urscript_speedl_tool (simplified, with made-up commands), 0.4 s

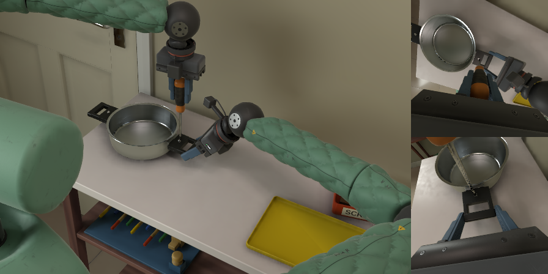R 6 926 1109, -60 73 33, 49 0 87, 66. L -31 770 1127, 1 100 1, 93 0 -37, 28. Base. Camera 972, 3 62 78, 100 -4 0

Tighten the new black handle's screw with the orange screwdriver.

right: speedl(in_tool([0.000, 0.000, 0.000, 0.00, 0.00, 0.00]), a=5)
right: rq_move(124)
left: speedl(in_tool([-0.003, -0.004, 0.001, 0.00, 0.01, 0.70]), a=5)
left: rq_move(255)
set_base([0.000, 0.000, 0.000])
